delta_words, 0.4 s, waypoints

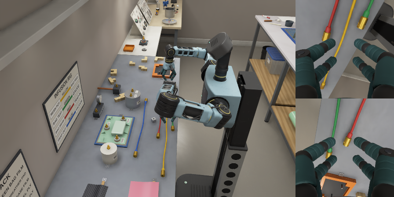R 155 952 1626, 0 100 -1, -97 -1 -24, 29, tips 19 -23 131, 19 23 131, -19 23 131, -19 -23 131. L 122 961 1160, 0 100 -3, 97 0 25, 30, tips 19 23 131, 19 -23 131, -19 -23 131, -19 23 131. Base. Camera 1986, 0 57 82, 100 0 0

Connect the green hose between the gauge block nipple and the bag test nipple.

R right 38 down 52 away 98 tipaway 1 cw 17 open 1t500500500i500500500m500500500r500500500 L right 44 down 43 away 51 tipaway 1 cw 18 open 1t500500500i500500500m500500500r500500500
